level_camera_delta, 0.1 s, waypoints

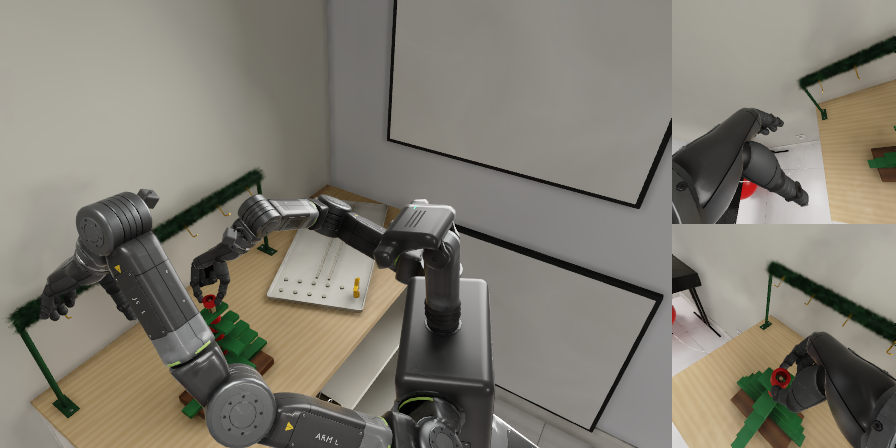R -292 735 757, -9 91 -41, -97 2 24, 14, tips 15 27 124, 15 66 126, 7 45 62, -11 43 56, -22 42 51. L -396 552 548, 0 100 0, 98 0 -21, 96, tips 15 12 123, 21 -106 124, 4 -106 125, -13 -107 122, -28 -104 102. Base. Camera 1031, -1 58 82, 100 2 0

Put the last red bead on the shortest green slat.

R500503501500500500487t501510497i501489497r500500500l501499501 L500500500500500500500 B501500500
